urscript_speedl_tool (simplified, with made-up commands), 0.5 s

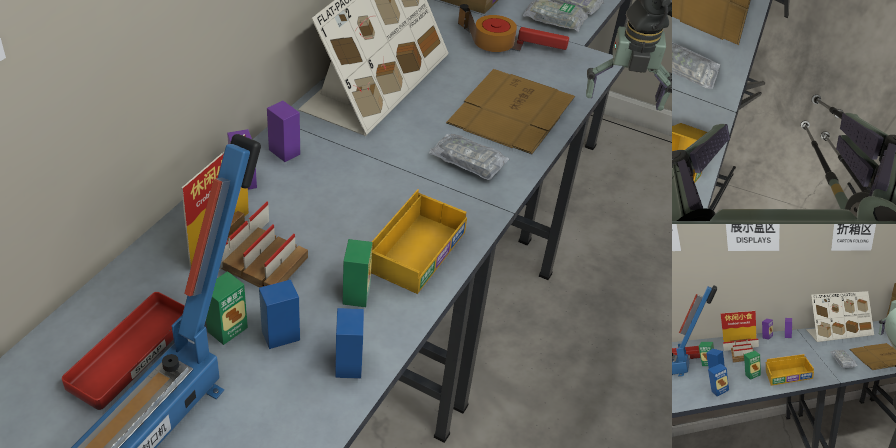R 571 1021 1475, 1 100 6, 98 0 -18, 120. Base. Camera 2098, 1 68 74, 100 -1 0

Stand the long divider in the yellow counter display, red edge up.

speedl(in_tool([0.000, 0.000, 0.000, 0.00, 0.00, 0.00]), a=5)
rq_move(0)
set_base([0.185, -0.001, 0.167])
